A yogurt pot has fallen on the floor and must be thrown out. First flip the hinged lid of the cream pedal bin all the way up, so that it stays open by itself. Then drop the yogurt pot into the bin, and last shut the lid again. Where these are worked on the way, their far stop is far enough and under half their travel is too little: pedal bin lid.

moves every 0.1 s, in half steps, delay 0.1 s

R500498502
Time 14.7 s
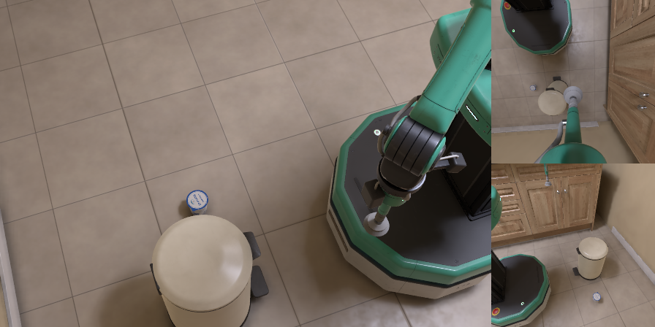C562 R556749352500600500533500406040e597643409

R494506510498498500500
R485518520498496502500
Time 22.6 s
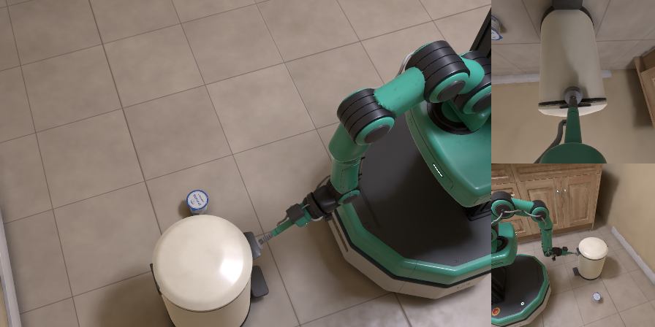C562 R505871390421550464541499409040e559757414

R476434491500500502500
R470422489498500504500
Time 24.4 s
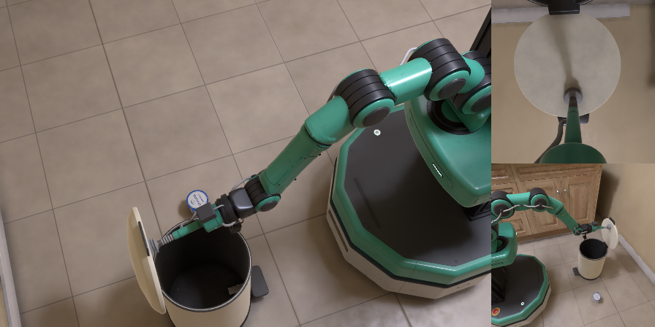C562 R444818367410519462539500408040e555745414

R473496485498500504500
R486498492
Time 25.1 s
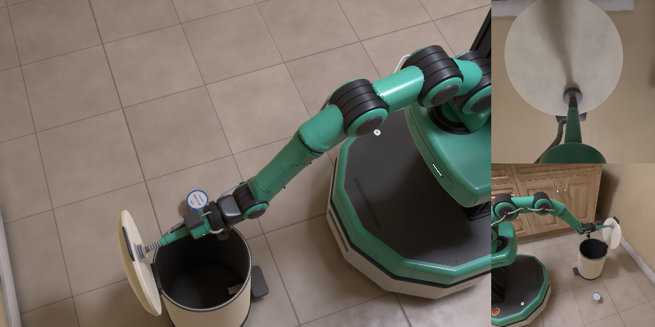C562 R440817364409518462539500408040e554749413

hold
R506502514502502494500
R511506528506502488500
R517512543509504480500
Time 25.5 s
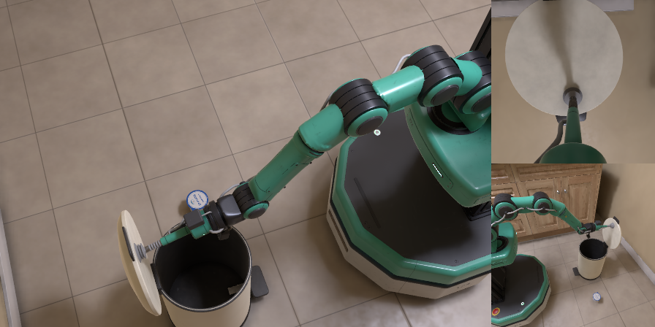C562 R441818366410520463538500408040e554746414

R520518553511506472500
R524520561511506468500
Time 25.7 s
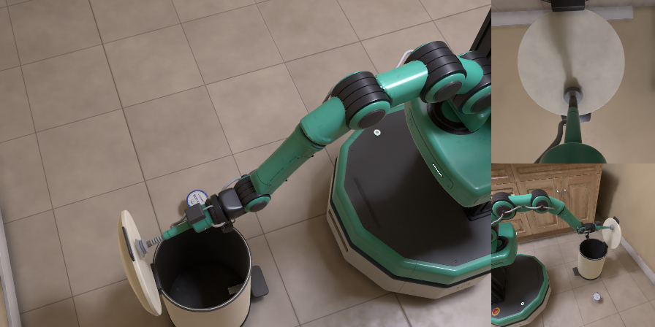C562 R443820371411529465537500407040e555741416

R526520567513508466500
R526522569513510466500
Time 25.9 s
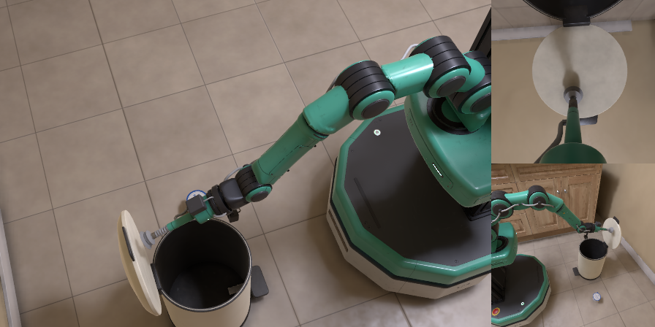C562 R445822378414541468534500406040e557736419

R524522567511508466500
R522522567511508464500
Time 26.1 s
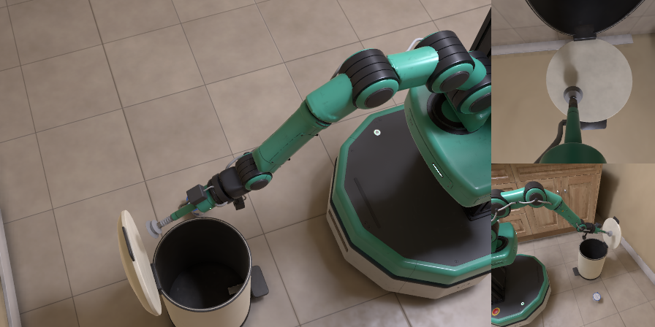C562 R448825385419553474531500405040e558732421

R520520569511510464500
R522524565509510466500
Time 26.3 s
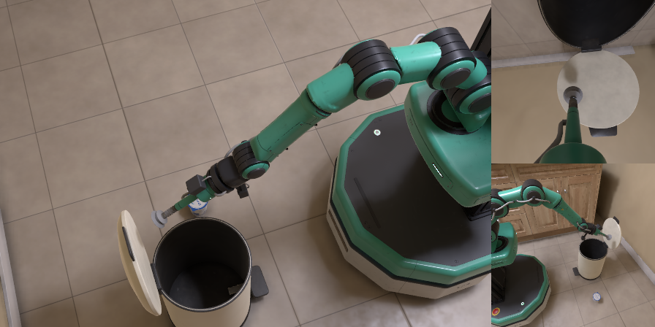C562 R450827392426564478528500404040e558730424

R522524569509510466500
R521522573509510464500
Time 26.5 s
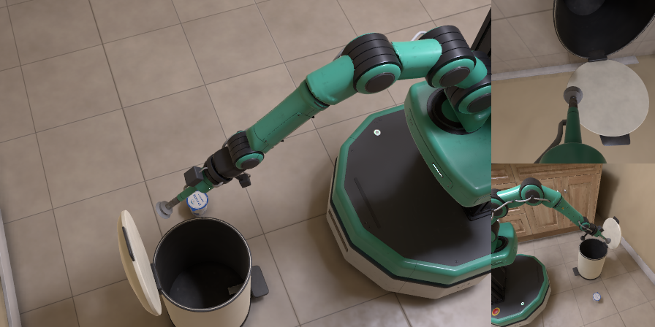C562 R453830398434573483525500403040e557729426

R519522577509512464500
R519526577507512464500
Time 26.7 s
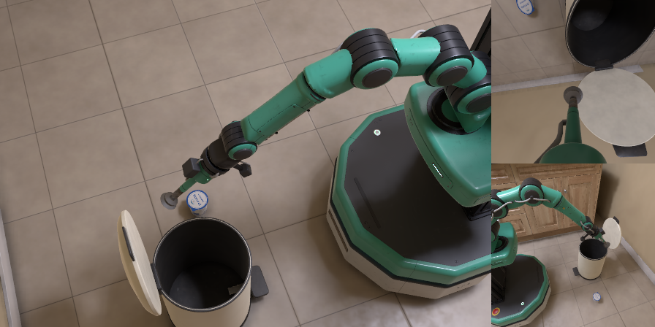C562 R455832406443581488521500402040e556729429

R521528581507514466500
R523532587505514466500
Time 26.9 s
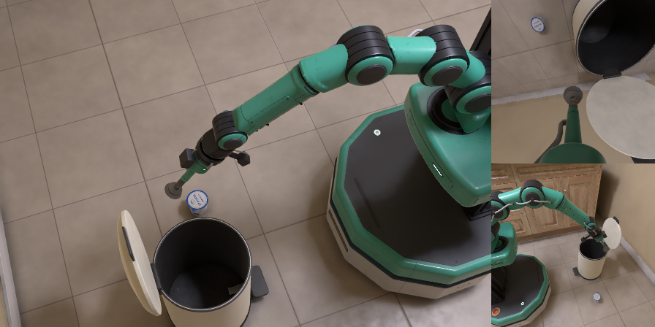C562 R457836415454588492516500401040e553731431

R521534591505516468500
R519538593503516472500
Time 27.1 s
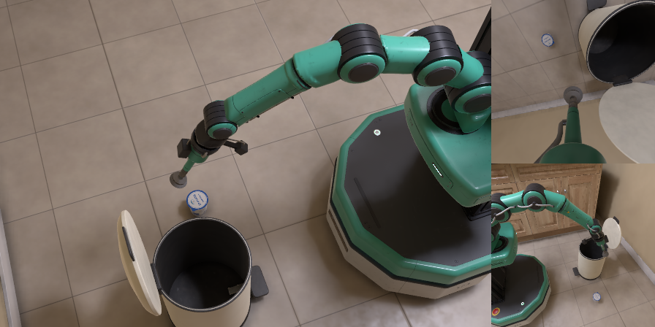C562 R459839424465594496511500401040e551735435

R519542593503516478500
R517546589501516482500
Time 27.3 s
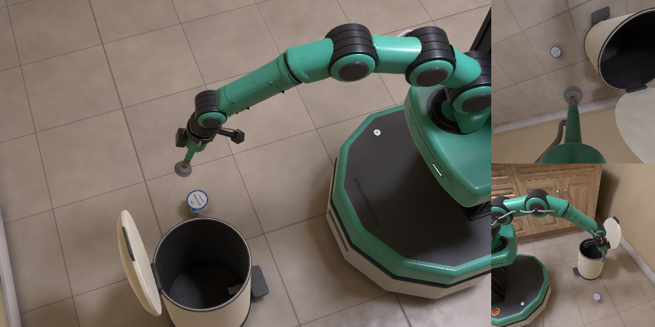C562 R461844434474597499505500400040e548740439

R513546581500516488500
R508546566500512492500
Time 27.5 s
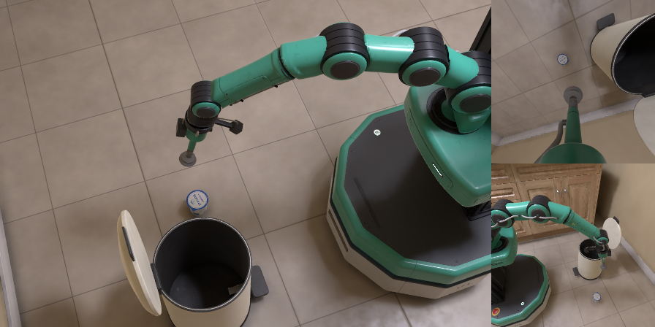C562 R463849444480598500499500400040e546744444

R504540550500510494500
R501530534
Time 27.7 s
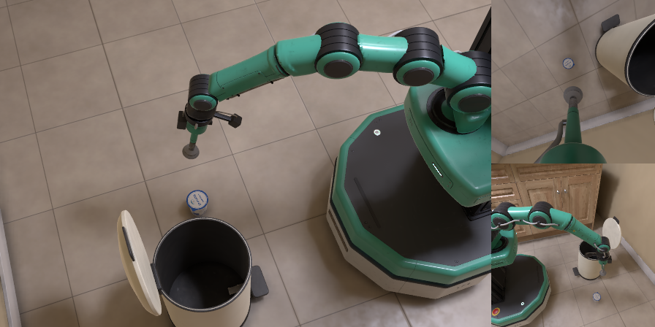C562 R464854450483599501495500400040e545749446

R499520522502504500500
R500508512
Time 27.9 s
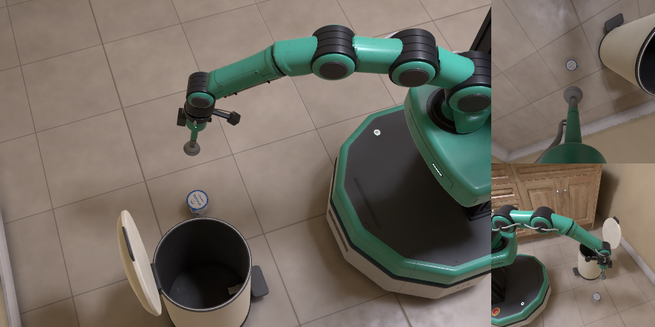C562 R464857453484599501493500400040e544751447

hold
R502498500500500500500
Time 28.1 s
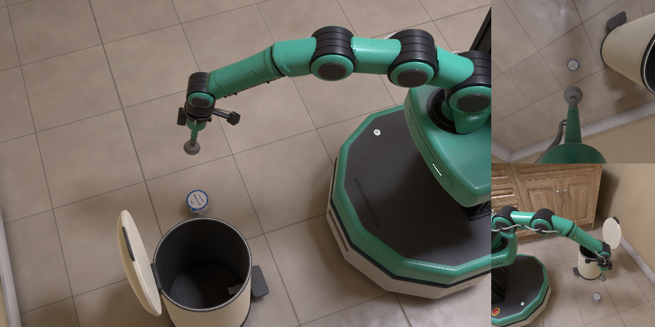C562 R464858455484599502492500400040e544751448

hold
hold
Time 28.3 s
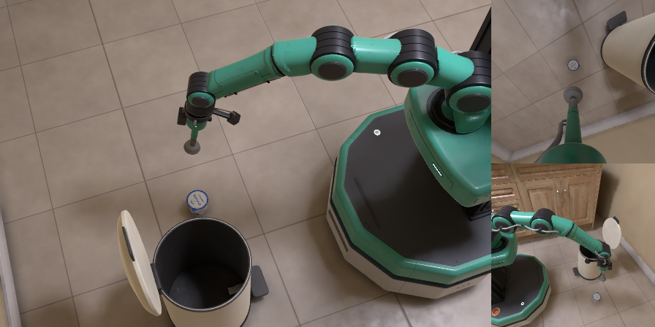C562 R464858454484599502492500400040e544751448

R500504500
R500514500e498514500
R500526500e498524500
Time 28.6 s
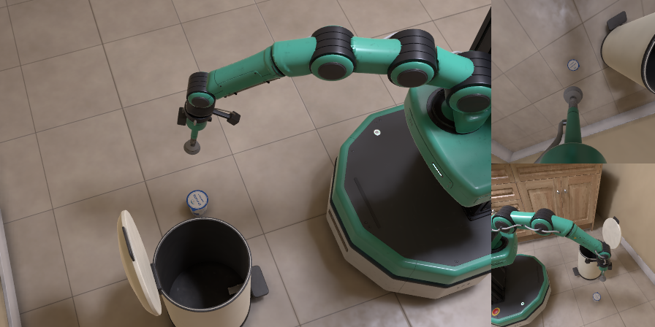C562 R464858454484599502492500400040e544752448

R502532500e498528500
R502522500e500522500
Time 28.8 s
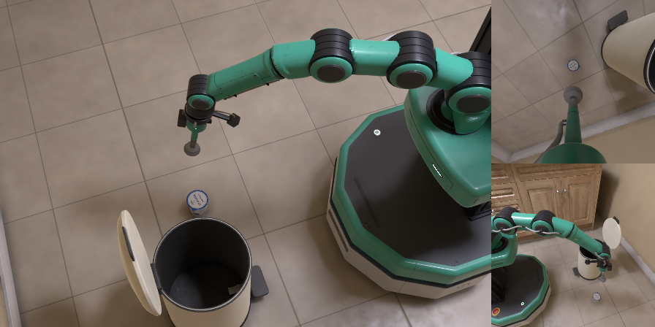C562 R464862454484599502492500400040e544756448

R500518500e500520500
R500516500e500520500
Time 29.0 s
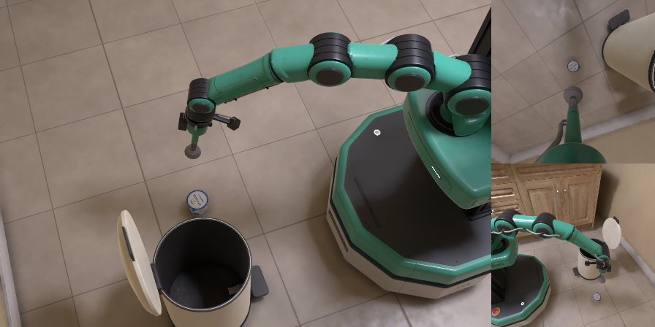C562 R464864454484599502492500400040e544758448

R500518500e500522500
R500518500e500522500
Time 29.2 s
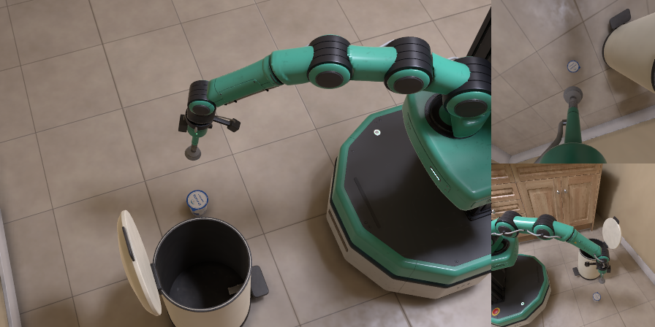C562 R464866454484599502492500400040e544759448

R502520500e500522500
R502520500e500522500
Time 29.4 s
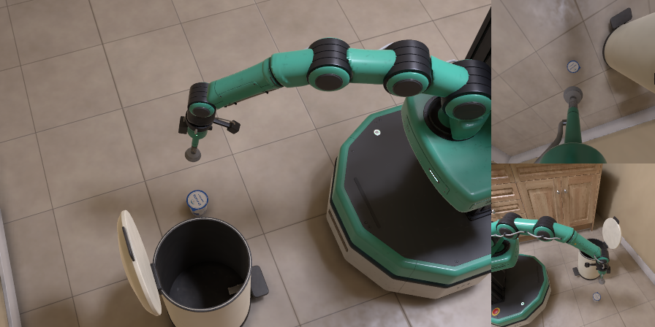C562 R464869454484599502492500400040e544762448

R500520500e500522500
R500516500e500518500
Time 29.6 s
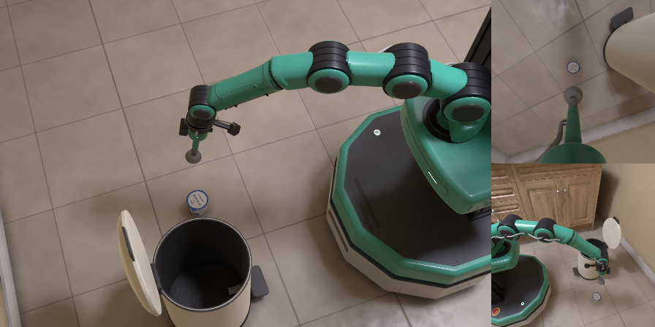C562 R464871454484599502492500400040e544765447

R500514500e500518500
R502518500e500520500
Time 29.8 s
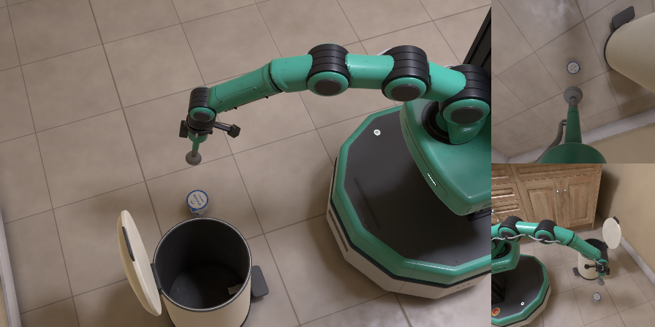C562 R464873454484599502492500400040e544765447

R502520500e500522500
R500520500e500522500
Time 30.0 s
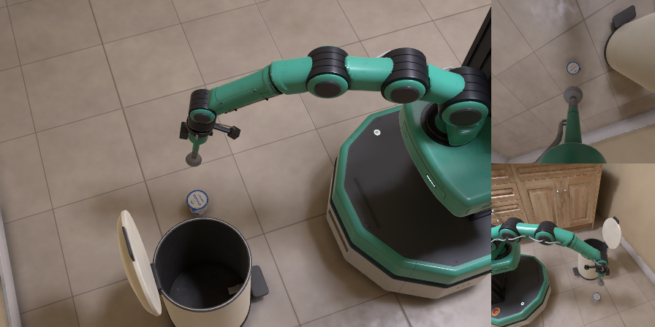C562 R464875454484599502492500400040e544769447

R500516500e500520500
R500516500e500518500
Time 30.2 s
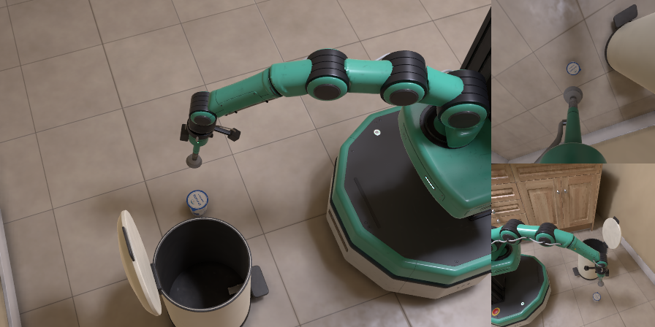C562 R464878454484599502492500400040e544771447

R500516500e500518500
R500514500e500516500
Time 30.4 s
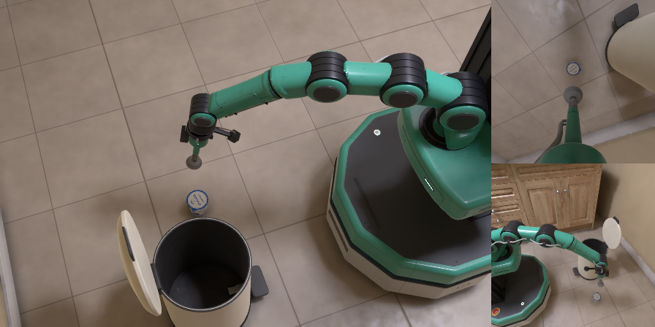C562 R464880454484599502492500400040e544773447

R500512502e500514500
R502510502e500512500
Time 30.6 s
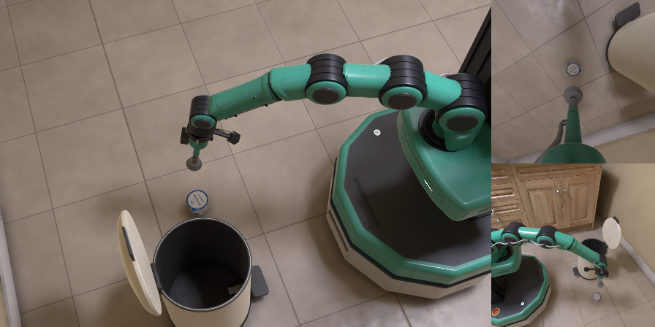C562 R464881454484599502492500400040e544774447

R502510500e500514500
R500516500e500518500
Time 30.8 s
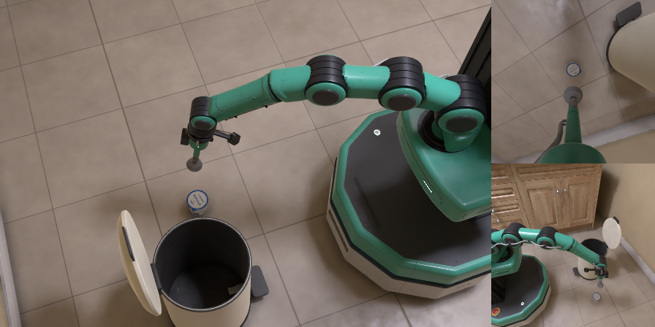C562 R464882454484599502492500400040e544775448

R500514500e500516500
R500510500e500514500
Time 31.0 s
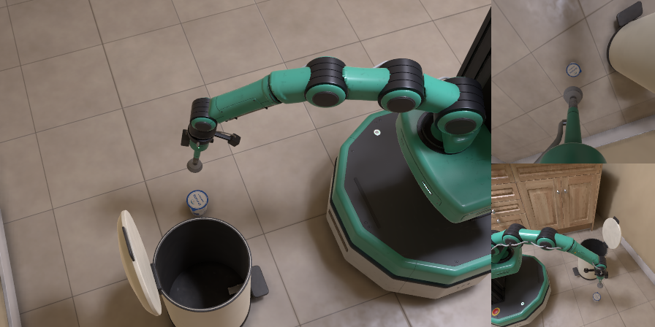C562 R464884454484599502492500400040e544777448

R502514500e500516500
R502514500e500516500
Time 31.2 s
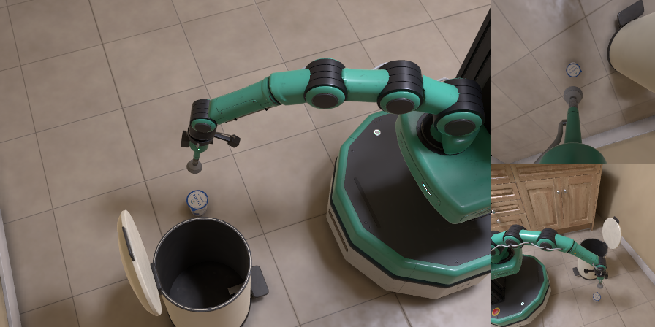C562 R464886454484599502492500400040e544779448

R500514500e500518500
R500518500e500520500
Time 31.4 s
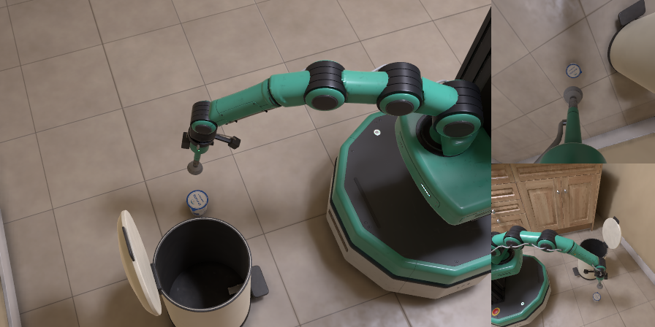C562 R464887454484599502492500400040e544781448

R500514500e500516500
R500510500e500512500
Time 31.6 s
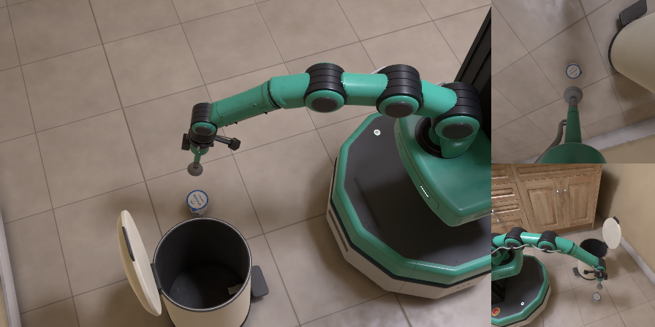C562 R464890454484599502492500400040e544783447

R500508500e500510500
R500508500e500510500
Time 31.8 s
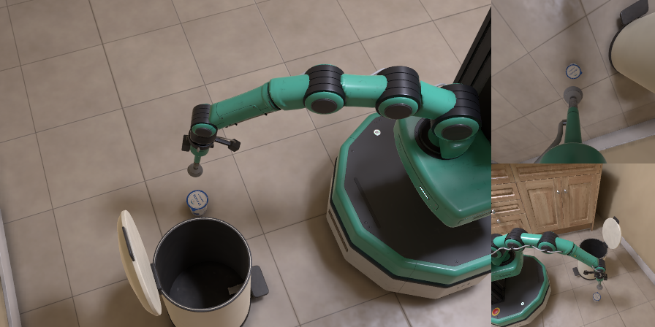C562 R464891454484599502492500400040e544784447

R500504500e500508500
R502508500e500512500
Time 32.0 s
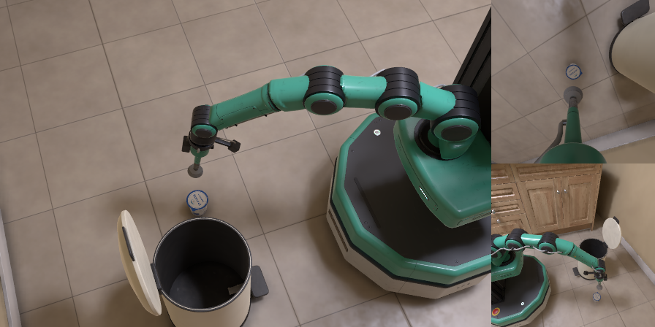C562 R464891454484599502492500400040e544784447

R502514500e500516500
R502516500e500518500
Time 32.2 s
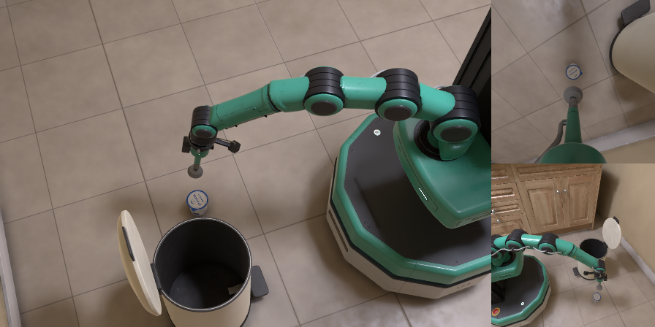C562 R464892454484599502492500400040e544785447

R500516500e500518500
R500514500e500518500
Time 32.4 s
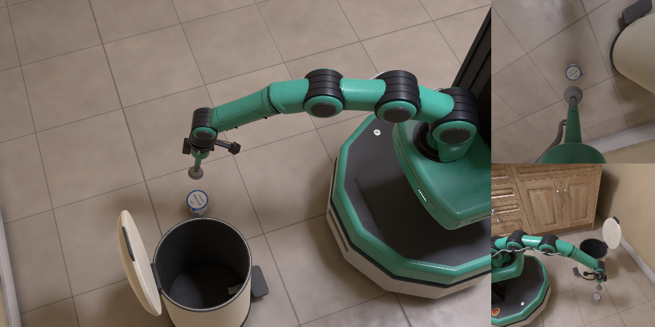C562 R464895454484599502492500400040e544788447

R500514500e500518500
R500516500e500518500
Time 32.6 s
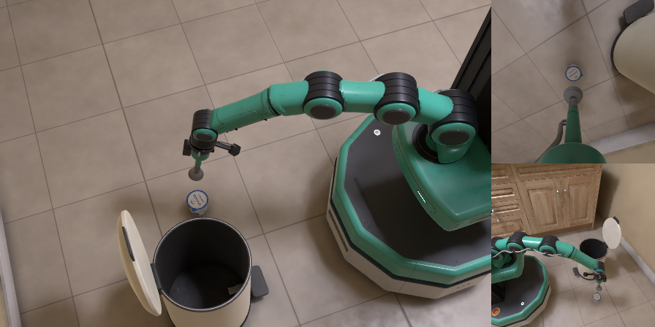C562 R464896454484599502492500400040e544789447

R500514500e498516500
R500508502e500512500
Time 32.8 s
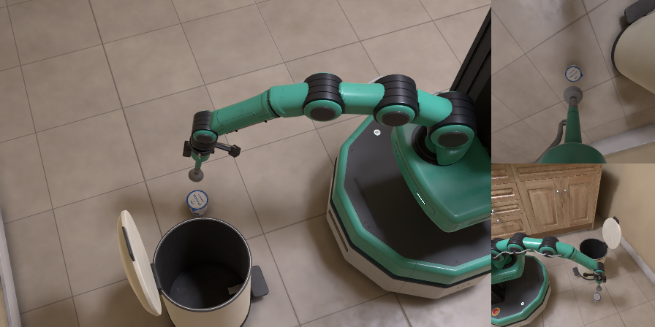C562 R464898454484599502492500400040e544791447

R500510502e500514500
R502514500e500514500
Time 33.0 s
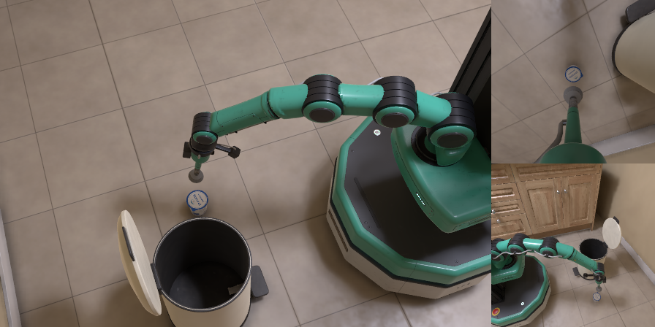C562 R464899454484599502492500400040e544793448

R500512500e500512500
R500508500e500510500
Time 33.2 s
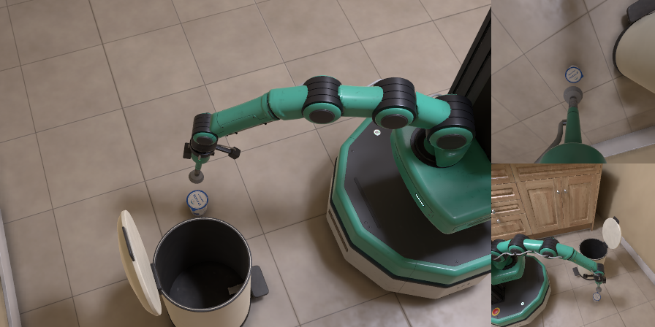C562 R464901454484599502492500400040e544794448

R500506500e500510500
R500508500e502512500
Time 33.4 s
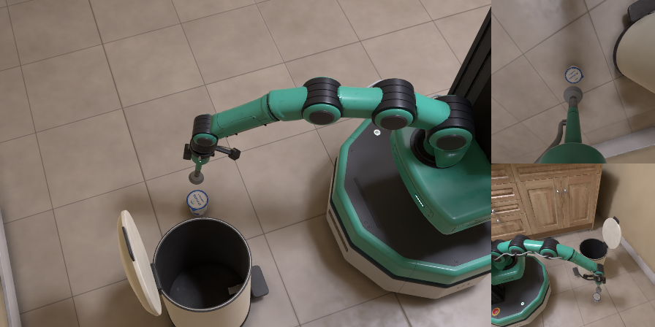C562 R464902454484599502492500400040e544795448

R502514500e500516500
R502514500e500514500
